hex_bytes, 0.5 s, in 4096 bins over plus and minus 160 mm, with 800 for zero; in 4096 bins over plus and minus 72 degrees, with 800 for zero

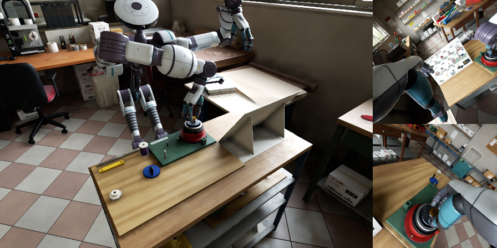R 36 594 946, 1 100 -1, -69 0 -73, 31, tips 21 32 153, 34 84 155, 9 83 154. L 306 323 1308, 0 100 0, -49 0 87, 119, tips 21 14 152, 30 -130 154, 6 -130 154. Base. Camera 746, 0 56 83, 100 0 0

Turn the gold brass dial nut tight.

8108047FB7FB8021F0BEE800800800800800800800800800800800800800800800000800800800800800800800800800800800800
